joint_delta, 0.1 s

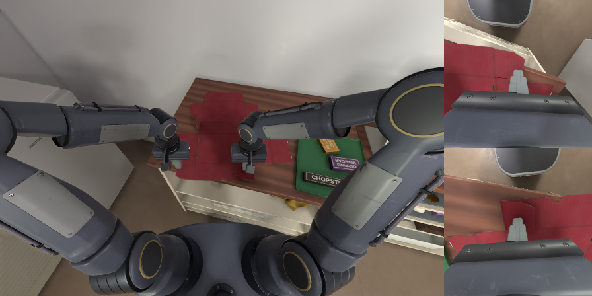R joints -16 27 10 118 -31 49 49, 364 -87 822, 0 0 -100, 0 100 0, 0. L joints 4 20 20 120 -34 51 39, 367 163 832, 0 -1 -100, -1 100 -1, 0. Torso joints 402. Base. Head 0 55. Camera 44 1 1405, 57 0 -82, 0 -100 0

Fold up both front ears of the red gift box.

R501511495504493485504500 L530504478516481467473500 B500500500
